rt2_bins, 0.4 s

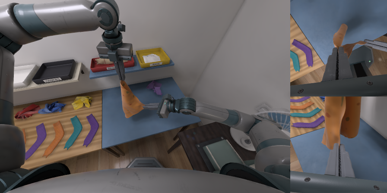R 468 -3 270, 32 78 -54, 92 -39 -1, 2. L 519 117 474, 5 1 -100, -11 -99 -2, 2. Base. Head 0 52. Camera 131 -1 807, 62 0 -79, 0 -100 0

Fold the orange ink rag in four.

0 126 113 133 101 140 99 255 153 124 113 126 124 152 255 128 128 128 128 128
